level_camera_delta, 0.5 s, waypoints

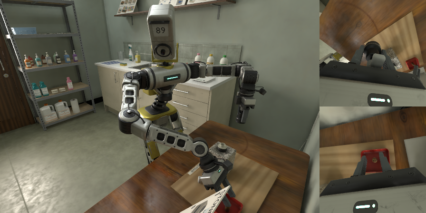R 235 550 411, 48 78 -41, -65 0 -76, 36. L 408 410 755, 0 100 1, -8 1 -100, 48. Base. Camera 626, -1 41 91, 100 2 0

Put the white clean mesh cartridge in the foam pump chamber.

R462474568502496502500 L500500500500500500490 B500500500
